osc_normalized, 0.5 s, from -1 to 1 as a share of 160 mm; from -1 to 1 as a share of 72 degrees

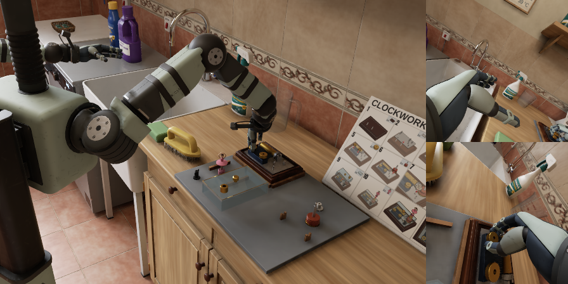R 552 -357 70, 0 0 -100, 87 49 0, 19, tips 13 22 104, 20 53 105, 5 55 106, -9 34 55. L 534 202 270, 19 -97 -15, -98 -19 1, 81, tips 13 10 103, 18 -89 104, 3 -89 105, -11 -90 102. Base. Camera -514 -808 761, 75 42 -51, 50 -86 3

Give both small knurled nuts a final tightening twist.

[0.004, -0.001, 0.001, 0.000, 0.001, -0.034, 0.97, 0.005, 0.073, -0.034, -0.006, -0.038, -0.014, -0.005, -0.038, -0.021, 0.000, 0.000, -0.022, -0.001, 0.002, 0.000, 0.000, 0.000, 0.000, -1.00, 0.000, 0.000, 0.000, 0.000, 0.000, 0.000, 0.000, 0.000, 0.000, 0.000, 0.000, 0.000, 0.000, 0.000, 0.000]
